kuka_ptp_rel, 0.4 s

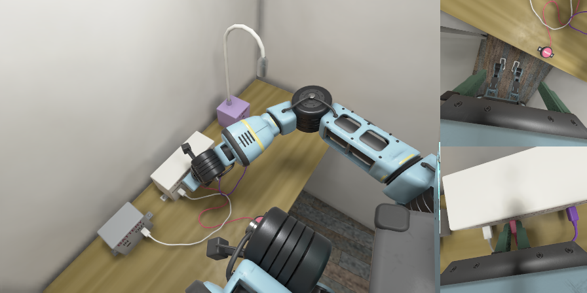R joints 117 35 -101 91 -118 69 76, 644 -207 877, 46 -9 -89, -22 -98 -1, 13. L joints 144 13 -82 112 119 -92 102, 324 -9 1102, 0 0 -100, 0 -100 0, 110. Torso joints 401. Base. Camera 343 60 1582, 32 -49 -81, -89 -44 -8

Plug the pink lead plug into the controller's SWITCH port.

R: PTP_REL {A1 0.01, A2 0.01, A3 0.09, A4 -0.06, A5 0.45, A6 0.13, A7 -0.21}
R: GRIP(31.7)
SET_base({forward -0.3, left 0.0, turn_left -0.01})
